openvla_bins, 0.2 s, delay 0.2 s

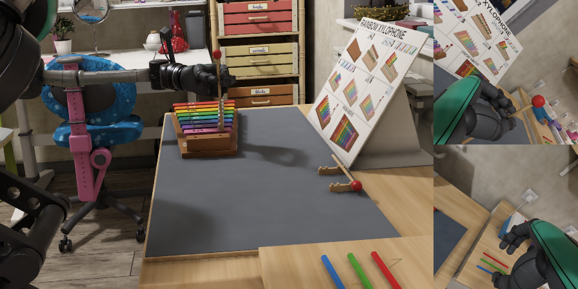R 42 -179 657, 5 95 30, 100 -6 3, 36, tips 15 21 124, 24 73 125, 6 72 125, -10 40 66, -21 39 60. L 4 -141 1226, 21 28 -94, -98 9 -20, 2, tips 15 -37 125, 23 -54 126, 6 -55 126, -10 -41 59, -22 -40 53. Camera 403, -5 -95 -29

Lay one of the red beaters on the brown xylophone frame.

128 128 128 128 128 128 96 128 128 128 128 128 128 128 128 128 128 128 128 128 128 128 128 129 128 126 127 131 0 128 128 128 128 128 128 128 128 128 128 128 128 128 128 128
